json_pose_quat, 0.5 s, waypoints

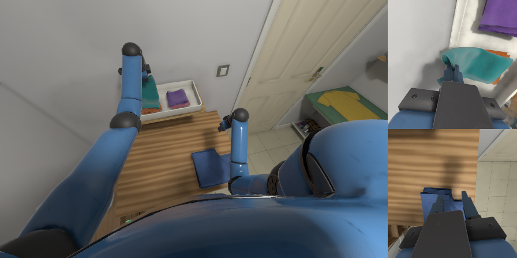R 492 -316 1062, 34 6 -94, 17 -99 0, 45. L 813 86 1272, 45 -1 -89, -89 0 -45, 5. Base. Camera 98 -18 1750, 53 -14 -84, -26 -97 0
{"right": {"position": [0.492, -0.316, 1.062], "rotation": [0.014, -0.981, -0.085, -0.173], "gripper": 0.045}, "left": {"position": [0.813, 0.086, 1.272], "rotation": [0.163, -0.688, 0.687, -0.168], "gripper": 0.005}, "base": [0.000, 0.000, 0.000]}

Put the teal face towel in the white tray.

{"right": {"position": [0.491, -0.316, 1.062]}, "left": {"position": [0.827, 0.086, 1.257], "rotation": [0.172, -0.685, 0.686, -0.176], "gripper": 0.003}}
